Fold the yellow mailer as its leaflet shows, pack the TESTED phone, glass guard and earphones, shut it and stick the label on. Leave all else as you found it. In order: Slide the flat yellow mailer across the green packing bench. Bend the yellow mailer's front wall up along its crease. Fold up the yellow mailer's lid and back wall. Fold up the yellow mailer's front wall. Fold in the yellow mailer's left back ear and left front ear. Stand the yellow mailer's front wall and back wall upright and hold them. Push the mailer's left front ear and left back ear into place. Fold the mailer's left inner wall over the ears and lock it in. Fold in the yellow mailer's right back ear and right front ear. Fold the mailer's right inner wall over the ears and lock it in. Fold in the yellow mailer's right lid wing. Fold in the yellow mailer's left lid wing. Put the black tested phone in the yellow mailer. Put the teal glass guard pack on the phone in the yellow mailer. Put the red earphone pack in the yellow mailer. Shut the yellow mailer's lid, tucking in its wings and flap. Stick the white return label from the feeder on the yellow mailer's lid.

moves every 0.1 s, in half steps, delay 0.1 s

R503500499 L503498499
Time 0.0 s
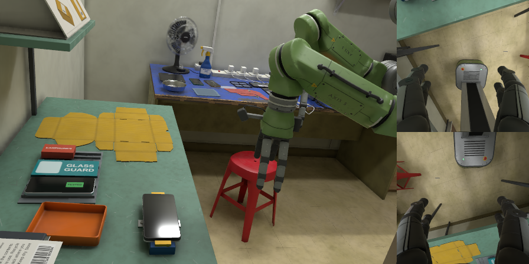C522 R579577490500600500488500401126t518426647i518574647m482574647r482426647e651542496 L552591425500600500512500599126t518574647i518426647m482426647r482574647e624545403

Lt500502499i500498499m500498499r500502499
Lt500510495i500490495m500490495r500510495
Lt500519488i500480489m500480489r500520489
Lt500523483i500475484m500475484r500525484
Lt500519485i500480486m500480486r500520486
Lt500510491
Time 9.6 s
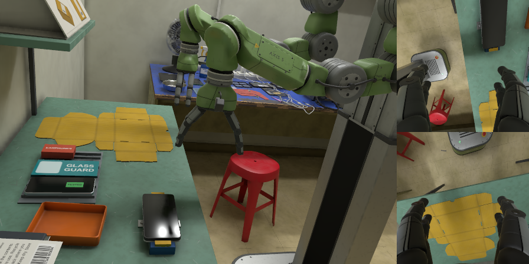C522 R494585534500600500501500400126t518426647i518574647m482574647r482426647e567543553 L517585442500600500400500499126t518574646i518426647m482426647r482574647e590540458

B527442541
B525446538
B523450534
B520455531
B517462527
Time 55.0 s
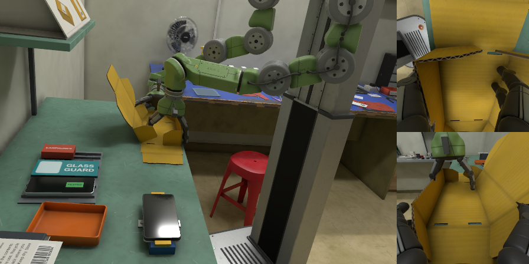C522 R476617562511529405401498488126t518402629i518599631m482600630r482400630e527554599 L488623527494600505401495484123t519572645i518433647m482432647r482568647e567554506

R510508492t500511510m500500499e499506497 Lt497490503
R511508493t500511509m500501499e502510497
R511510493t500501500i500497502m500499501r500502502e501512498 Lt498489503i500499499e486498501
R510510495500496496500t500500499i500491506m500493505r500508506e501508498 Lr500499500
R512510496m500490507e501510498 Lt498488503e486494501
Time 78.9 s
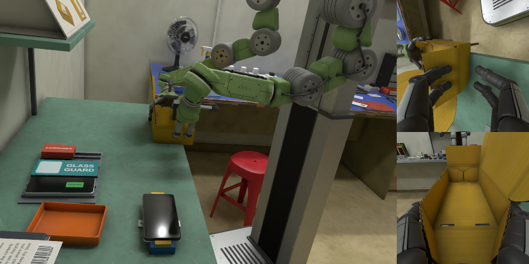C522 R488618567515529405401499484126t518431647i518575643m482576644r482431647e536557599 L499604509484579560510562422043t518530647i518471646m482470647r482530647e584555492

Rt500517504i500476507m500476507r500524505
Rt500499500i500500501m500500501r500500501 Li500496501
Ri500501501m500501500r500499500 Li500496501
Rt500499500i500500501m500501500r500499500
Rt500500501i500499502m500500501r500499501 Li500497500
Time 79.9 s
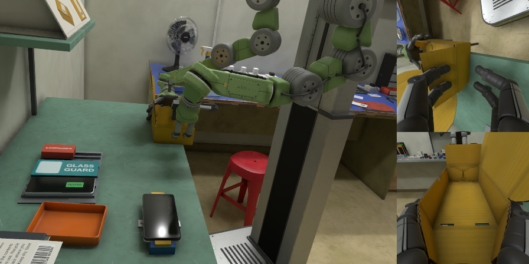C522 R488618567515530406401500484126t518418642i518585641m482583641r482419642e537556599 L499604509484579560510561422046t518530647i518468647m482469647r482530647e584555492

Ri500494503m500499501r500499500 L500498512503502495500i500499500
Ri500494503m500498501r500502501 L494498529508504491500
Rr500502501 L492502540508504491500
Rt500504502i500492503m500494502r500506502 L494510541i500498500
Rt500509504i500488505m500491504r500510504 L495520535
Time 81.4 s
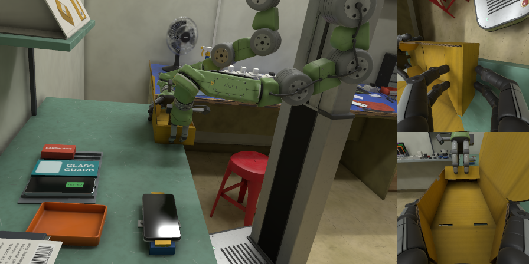C522 R488618567515530406401500484126t518420643i518579643m482578644r482424644e537556599 L497615522492586550513550415047t518530647i518468646m482467647r482530647e579557495

Rr500498499 L503504507476500497500m500503500
Ri500497501 L502504504476500497500i500503500
Ri500498501r500498499 L502504504474500496500i500503500m500502500
Rm500499500 L502506504473500495500
L501508506470500495500
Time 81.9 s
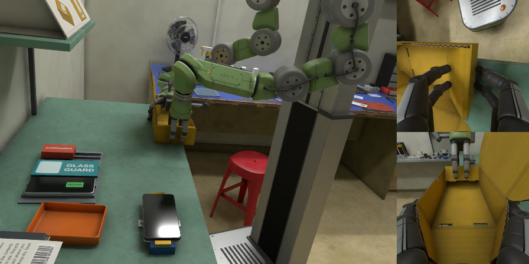C522 R488618567515530406401500484126t518419642i518580643m482580643r482421643e537556599 L497616523496596527515528405044t518530647i518470647m482470647r482531647e576555499

Rt500501501i500496502m500497501r500502501 L502506504476500497500i500502499
Rt500504502i500492503m500494502r500505502 Li500501499
Rt500505502i500491504m500493503r500507503
hold
Rt500503502i500494503m500497502 Lt500499500m500501500r500498500
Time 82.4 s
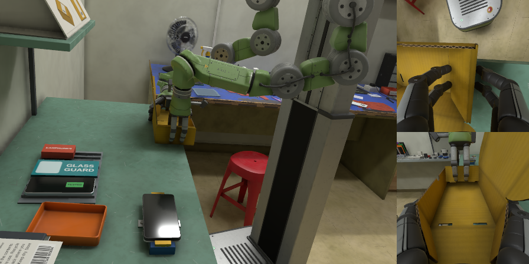C522 R488618567515530406401500484126t518421643i518578644m482575645r482423644e537556599 L497617523497599517515517403044t518530647i518471646m482470647r482531647e575554501

Rt500501501i500496502m500499501r500503502 L504500498t500495500i500500501r500495500
Rt500500501i500497502m500500501r500502502 L507502497497498501500r500499500
Rr500501501 L508504495494498499500t500491498i500514497m500515496r500486496
Ri500497502m500501500 L506506494492500497500t500479492i500535486m500535486r500468487
Ri500497501r500501500 L504506493491500499500t500468484i500549473m500549473r500453474
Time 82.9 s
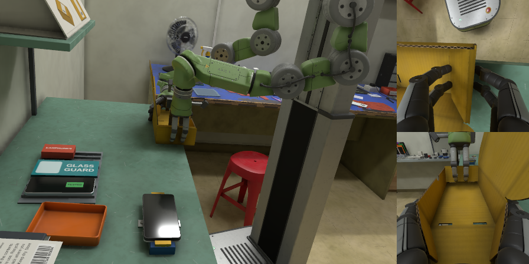C522 R488618567515530406401499484126t518419643i518579644m482576645r482422644e537556599 L498618522498599513516513402026t518523645i518480644m482481644r482523645e575554501

Rt500502501 L502504497491500499500t500470484i500539476m500539477r500457474
Rr500501500 L502500501491500499500t500473486i500527485m500526486r500460476
Ri500497501 L503498499491500499500t500474487i500526486
Ri500498501 L501496498491502499500
L501498498493502500500i500528483m500527484r500462475
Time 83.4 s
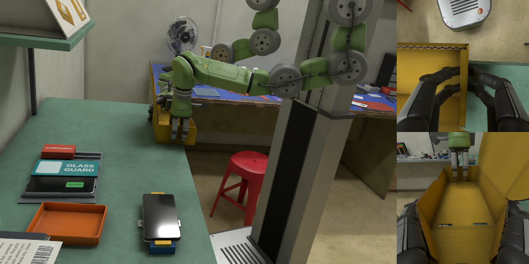C522 R488618567515530406401500484126t518419643i518579644m482577645r482422644e536556599 L498619520499600504516504401003t518512643i518494640m482494640r482513643e574554503

Rr500500501 L502498497493500500500r500462473
L503498495494500499500
L503498495
Rr500501500
L502498497
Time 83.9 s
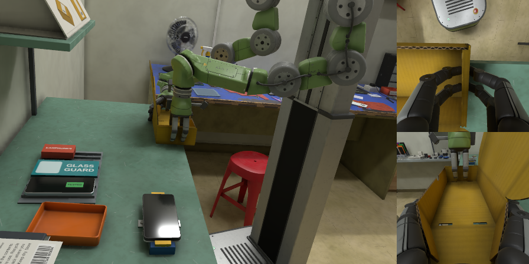C522 R488618567515530406401500484126t518420643i518579644m482577645r482421644e537556599 L498619520500600500516500401003t518512643i518494640m482494640r482513643e574554503

Lt500475485r500461473
hold
hold
Li500528483m500527485r500461472
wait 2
L505500496500498500500t500483491i500519490m500518491r500472484
L509496494t500496498i500505498m500505498r500493497
L508480495t500500499i500501500m500501500r500499500
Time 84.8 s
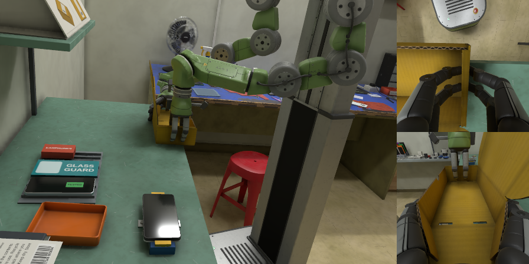C522 R488618567515530406401500484126t518420643i518578644m482577645r482422644e537556599 L498619519500600500517500402003t518513643i518493640m482494641r482513644e574554503

Ri500498501 L504462498t500499500i500501500r500499500
L503452499r500498499
Rm500500499 L503450499
L502450501r500496498
L502454501t500497498
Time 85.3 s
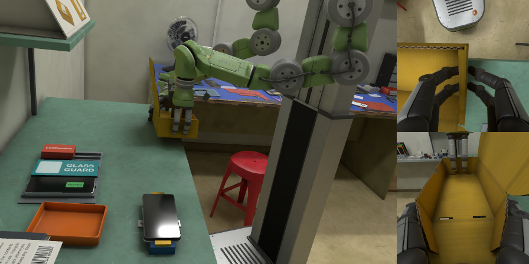C522 R488618567515530406401499484126t518421644i518578644m482577645r482422644e537556599 L499610518500600500517500401007t518515644i518492642m482492642r482516645e575551503

Rm500501500 L502472501t500496497i500503498r500495498
Lt500496498i500504498m500503498r500494498
L501498498m500504498r500494498
Lt500504502i500493504m500493504r500501501
L503498499t500502502i500498503m500498503r500497500
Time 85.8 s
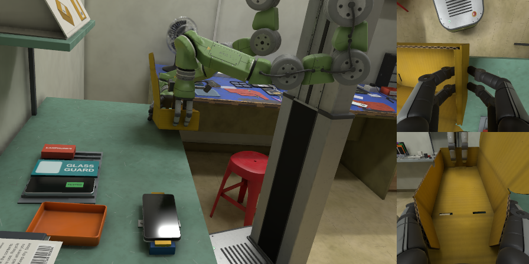C522 R488618567515530406401499484126t518421644i518578644m482578644r482422644e537556599 L499604519500600500517500402007t518514643i518491642m482492642r482515644e574548503

Lt500498500i500503500m500503500r500492498
Li500508498m500508498
Lt500498500i500504499m500504499r500494498
Lt500501500i500499500m500499500r500497499
Lt500503501i500496501m500496501r500499500
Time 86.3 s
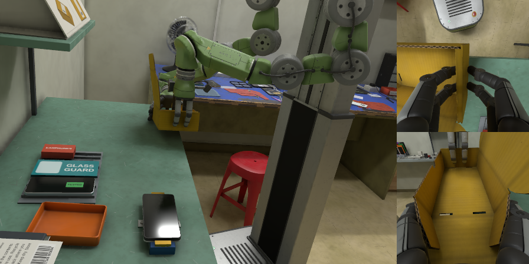C522 R488618567515530406401500484126t518421644i518577644m482578644r482422644e537556599 L499604518500600500517500402008t518515645i518491644m482491644r482515645e574548503

Lt500503501i500495501m500495501r500501500
Lt500503501i500497501
Li500498501m500498501r500501500
hold
Lt500501500
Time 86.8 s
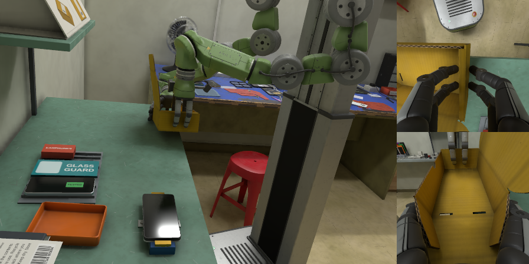C522 R488618567515530406401500484126t518421644i518577645m482578645r482422644e537557599 L499604519500600500517500402019t518519646i518484646m482485646r482519646e574548503

hold
Lm500502499r500497499
Lt500495498i500507497m500508497r500491497
Lt500484494i500523490m500523490r500476490
L503500499500498500500t500473486i500538477m500537477r500461477
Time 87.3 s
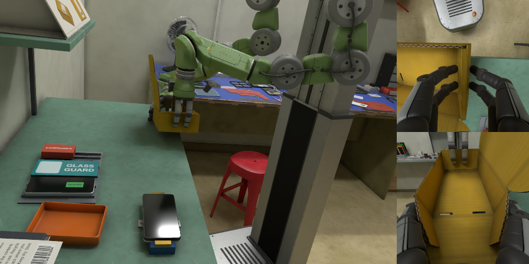C522 R488618567515530406401500484126t518421644i518577645m482578645r482422644e537557599 L499604519500600500517500402019t518519646i518484646m482485646r482519646e574548503

L503502502t500470483i500540472m500540471r500457470
L505502503t500474485i500535475m500535474r500460472
hold
L503502502r500461473
L503510502
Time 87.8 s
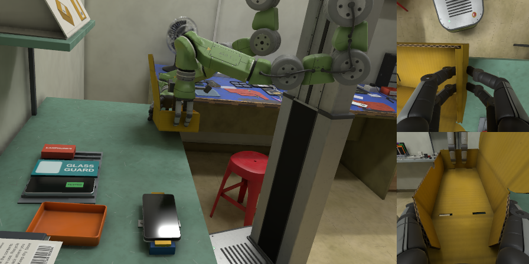C522 R488618567515530406401500484126t518421644i518577645m482578645r482422644e536556599 L499605519500600499518499402003t518511643i518493643m482493643r482512643e574548503

L502516501
L502518501
L502518501
L502518501
L502516501
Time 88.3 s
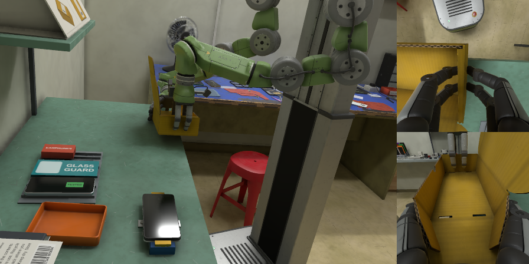C522 R488618567515530406401500484126t518421644i518577645m482578645r482422644e536556599 L499609519501600500518500402003t518511643i518493643m482493643r482512643e575550503

L502508501
hold
hold
Re494490501 L499508502e499492502
Re494488501 L496516502e494498501
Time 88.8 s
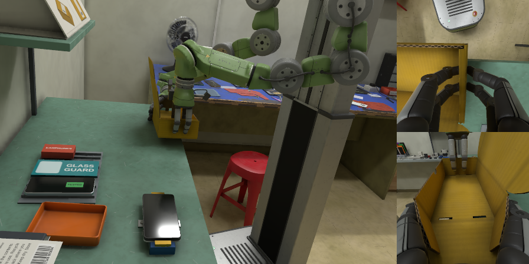C522 R488618567515530406401499484126t518421644i518577645m482578645r482422644e536556599 L499611519500600500518500402003t518512643i518493643m482494642r482512643e575551503

Re497492501 L494520501e494504501
L494522501501502503500t500474484i500533476m500533476
L492520502501504503500
L494518501
L497516501i500532478m500533477r500460472
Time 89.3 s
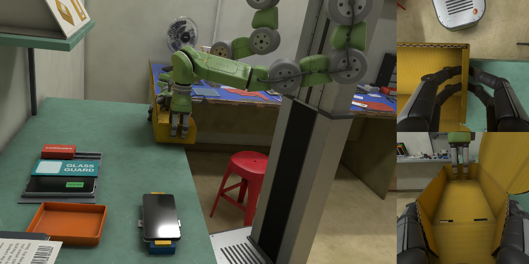C522 R488618567515529406401500484126t518421644i518579644m482578645r482422644e536555599 L497617519500600500517500401002t518512643i518494642m482494642r482512644e573551503

L500512500
L502514501
L502518501
L502520501
Lt500474484i500533476m500534475
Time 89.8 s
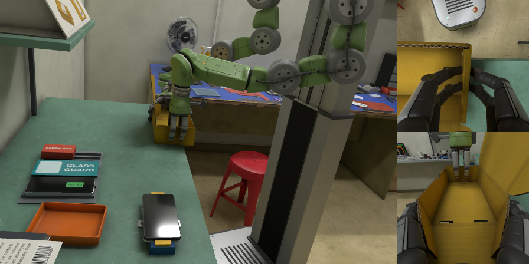C522 R488618567515529406401500484126t518421644i518580643m482578644r482422644e535555599 L497618519499600500516500401002t518512643i518494641m482494642r482512644e572552503

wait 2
L504514498t500486493i500518490m500519490r500478489
L506508494501500498500t500499500i500500501m500500501r500499500
L507504493501502498500t500501500i500499500m500499500r500501500
L510498492500502500500t500501500i500499500m500499500r500501500
L509482494t500502500i500499500m500499500r500501500
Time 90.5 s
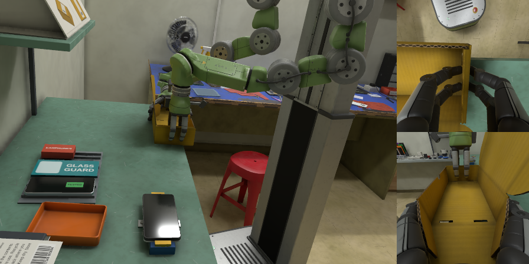C522 R488618567515529406401500484126t518421644i518579644m482578644r482422644e536555599 L497618519500600500515500401006t518514644i518492642m482492642r482515644e573552503

L507464497t500502500i500499500m500499500r500501500
L503454499m500499500
L503454499
L503454499i500501499m500500499r500499499
L503458499r500498499
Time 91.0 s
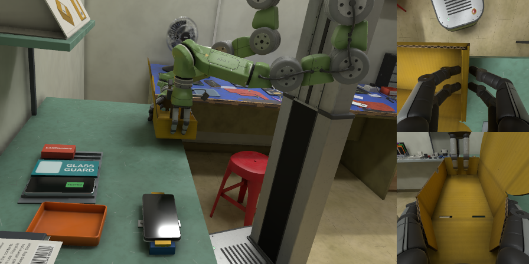C522 R488618567515530406401500484126t518421644i518577645m482578645r482422644e536555599 L498608518499600500515500401012t518517644i518490643m482490643r482518645e574548503

L503474499m500501499
Lt500499499i500503499r500497499
L503498499i500503498m500502499
hold
L501500498t500500501i500501501m500500501r500495499
L501510498t500487496i500518493m500518493r500477491
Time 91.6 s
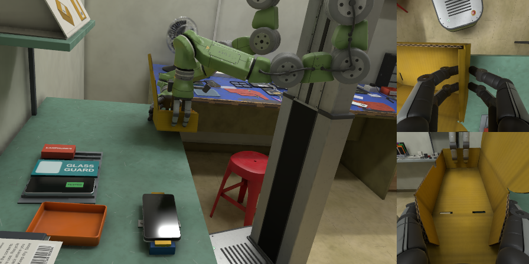C522 R488618567515530406401500484126t518421644i518577645m482578645r482422644e536555599 L498604518500600500515500401012t518517643i518489642m482489642r482517644e574546503

L501522498t500475488i500533480m500533480r500462478
L500530500t500472484i500537474m500537474r500459472
L500530500t500475486i500534476m500533476r500461473
L500530500500498500500t500476486i500533476
L500528500
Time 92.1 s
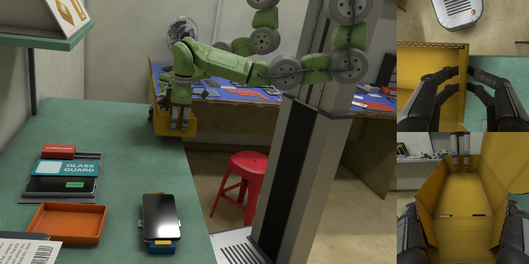C522 R488618567515530406401500484126t518421644i518577645m482578645r482422644e536555599 L497610518500600500515500401003t518513643i518494642m482494641r482513643e573549503

L501528498i500532477r500462474
L503526499
L501516498
hold
L503502499i500531478m500532478
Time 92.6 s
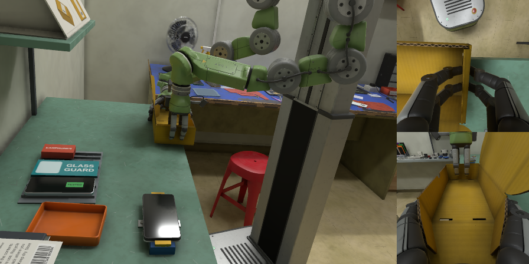C522 R488618567515530406401500484126t518421644i518577645m482578645r482422644e536555599 L497617518500600500516500401002t518513643i518495641m482494641r482513643e573551503

L503506499
L503510499
L503510499
hold
hold
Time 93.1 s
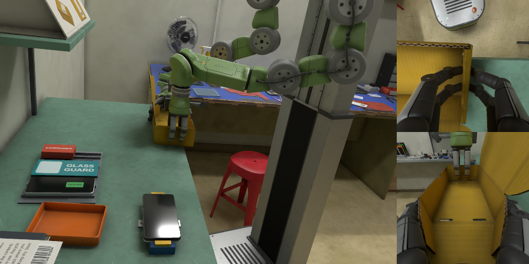C522 R488618567515530406401500484126t518421644i518577645m482578645r482422644e536555599 L497618517500600500516500401002t518513643i518495641m482494641r482513643e573552503

hold
Lt500480489i500524485m500525485r500468480
L503508499t500485493i500517491m500518491r500475486
L503512499t500489495i500513495m500514494r500479490
L503516499t500491496i500509496m500510496r500482492
L503520499t500492497i500507498m500508497r500485493
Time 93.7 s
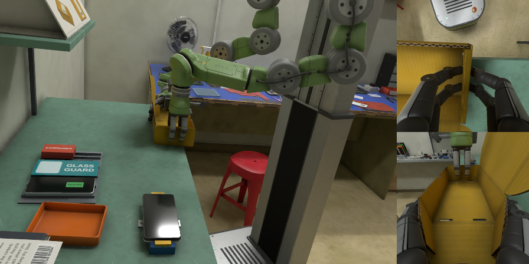C522 R488618567515530406401500484126t518421644i518578644m482578645r482422644e535555599 L497618518500600499516500401003t518514643i518495641m482494641r482513644e572552503

L504524498t500494498i500507497r500487494
L504528498t500495499i500506498m500507498r500488496
L504528500t500496499i500506498m500506498r500489496
L504526500i500505498r500490497
L506518499t500496499i500504499r500490497
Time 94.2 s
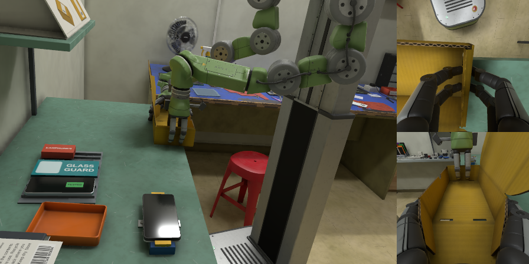C522 R489618567515530406401500484126t518421644i518578644m482578645r482422644e535555599 L496620518499600499516500401005t518515644i518494641m482493642r482513643e572552503

Lm500505499
Lr500491497
Lt500497499
hold
L506510499t500498499i500503499m500504498r500494498
L505500496506502499500t500499500i500501500m500502500r500498500
L503492492509504501500t500501500i500499500m500499500r500501500
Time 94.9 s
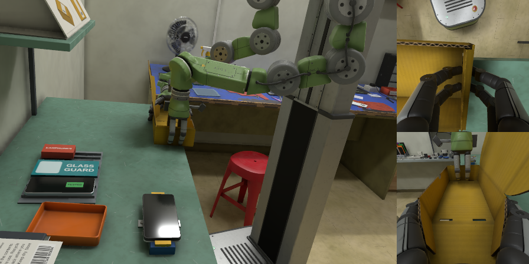C522 R488618567515530406401500484126t518421644i518577645m482578645r482422644e536555599 L496620517499600501516501401006t518515644i518493642m482492643r482514643e572553503

L501488498511504502500t500501500m500499500r500501500
L500488507513502501500t500502500i500499500m500498500r500502500
L502490513513500501500t500502500i500498500m500498500r500502500
L502492513511500502500t500506500i500492500m500492500r500505500
Lt500512501i500481502m500481502r500512501
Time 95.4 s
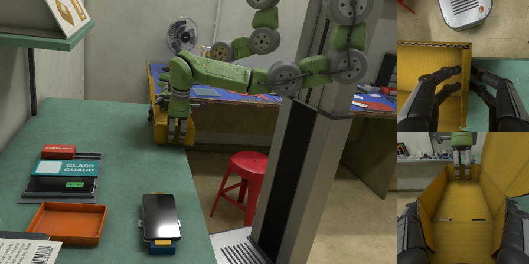C522 R488618567515530406401500484126t518421644i518578644m482578645r482422644e535555599 L496618519498599511514511402017t518521645i518488643m482488643r482521645e573552501

Lt500514501i500477503m500477503r500513502
Lt500513502i500478503m500482503r500512502
L503500499t500503501i500490502m500493501r500505501
Lt500497500i500500501m500500501r500499500
Lt500495500i500505500m500503500
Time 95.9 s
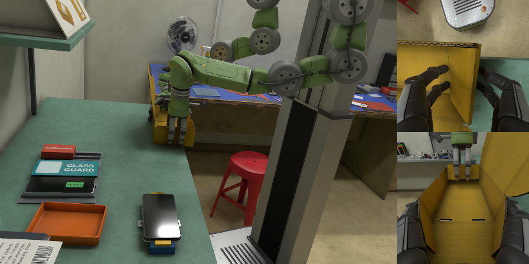C522 R488618567515530406401500484126t518421644i518577645m482578645r482422644e536555599 L496618520498599512514512402052t518533647i518465647m482467646r482533647e573552501

Lr500497500
Lm500503500
L504500498
Li500501500m500502500
hold
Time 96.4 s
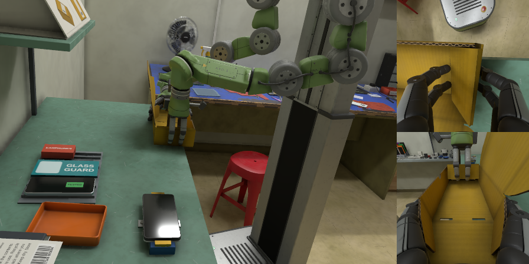C522 R488618567515530406401500484126t518421644i518577645m482578645r482422644e536555599 L496618520498599512514512402046t518530647i518469646m482469647r482531646e573552501

hold
L503494495508498514500
L504490493516496531500
L508486491521492546500
L511484490522488556500
L511486490525484558500m500499500
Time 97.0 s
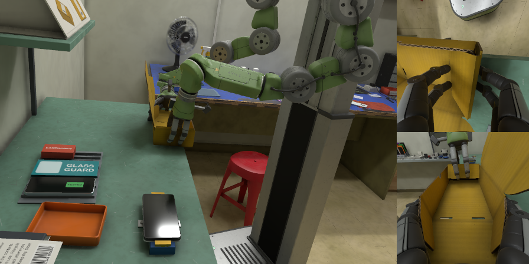C522 R488618567515530406401500484126t518421644i518577645m482578645r482422644e536555599 L496616518474594522513527405046t518531647i518469647m482470647r482531647e593558498

L510488487531480557500i500501500
L508492486527480547500
L506496487524482538500
L505498489521482531500t500498499
L506498490518484528500i500502500
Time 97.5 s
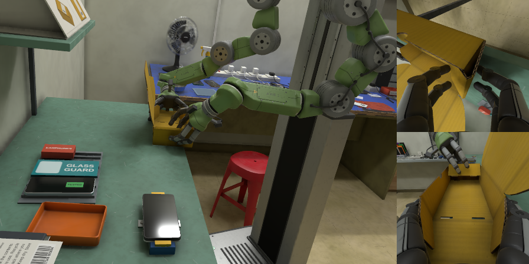C522 R488618567515530406401500484126t518421644i518577645m482578645r482422644e535555599 L497613516434567534511553416047t518532647i518469647m482469647r482531647e616563498

L507498493512490519500
Lt500498500
hold
hold
Li500502500
Lt500499500
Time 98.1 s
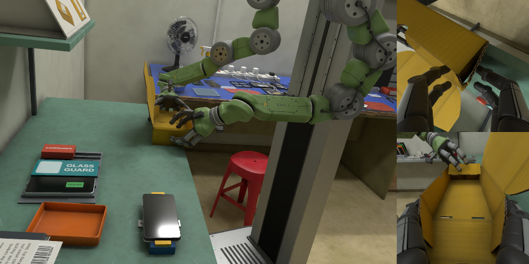C522 R488618567515530406401500484126t518421644i518577645m482578645r482422644e536555599 L497612515425557534510560421045t518530647i518469647m482469647r482531647e620564498

L502500501
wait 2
L500500500500498504500m500503500r500497500
L500500500497496508500t500499500i500501500m500505500r500495500
L502500501497494508500t501500500
L503500499497494508500t500501500m500505500r500495500
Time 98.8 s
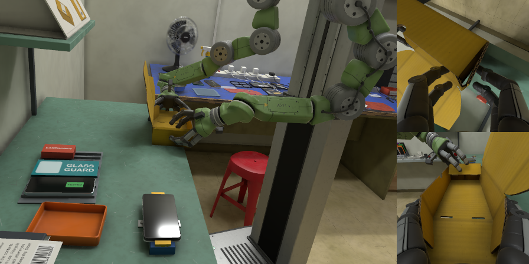C522 R488618567515530406401500484126t518421644i518577645m482578645r482422644e536555599 L497612515422555531510559420045t518530647i518469647m482473647r482527646e621564498

L501500498496496510500t500499500m500505500r500495500
L500500500496496510500t499500500m500505500r500495500
L500498500498494511500m500505500r500495500
L501500498498494511500m500505500r500495500
L501500498496496510500m500505500r500495500
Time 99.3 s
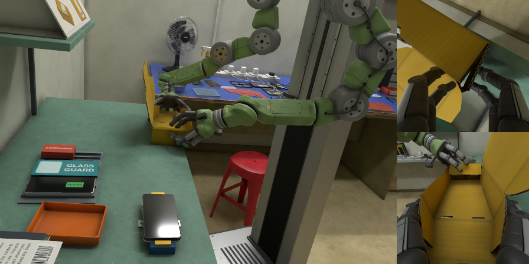C522 R488618567515530406401500484126t518421644i518577645m482578645r482422644e536555599 L497612514417549527509558419046t518531647i518469647m482479647r482521646e624564497

L501498498495496509500m500505500r500495500
L501498503490494508500t501500500m500505500r500495500
L501498506484494507500m500505500r500495500
L501494506479498504500m500505500r500499500
L502492504477500500500m500505500
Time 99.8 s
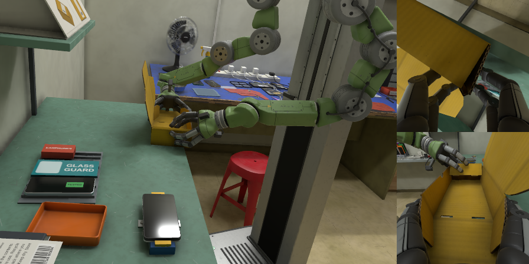C522 R488618567515530406401500484126t518421644i518577645m482578645r482422644e536555599 L496611515413546518508549413046t519531647i518469647m482487647r482516647e625562494

L502494501478500498500m500505500
L501494498478500498500m500505500r500499499
L502494497476500497500m500505500r500499499
L501496498476498497500m500505500
L501496498475498499500t500486496i500521494m500518490r500479491
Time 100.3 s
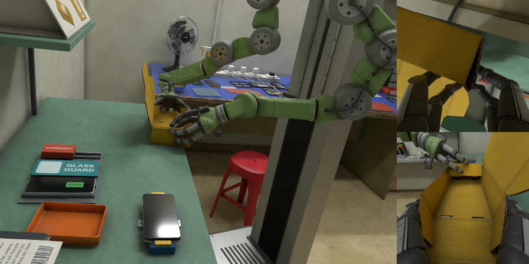C522 R488618567515530406401500484126t518421644i518577645m482578645r482422644e536555599 L496610515414551507509530405046t519531647i518469647m482493647r482517647e623562492

L502496497475500499500t500472490i500540483m500533477r500462479
L502496497478500498500t500464483i500551471m500540464r500454466
Rt500502501i500498501m500498501r500501501 L505500496482500498500t500474487i500539477m500537468r500458469
L502498497489500498500t499471485i500525486m500542465r500457468
Li500522488
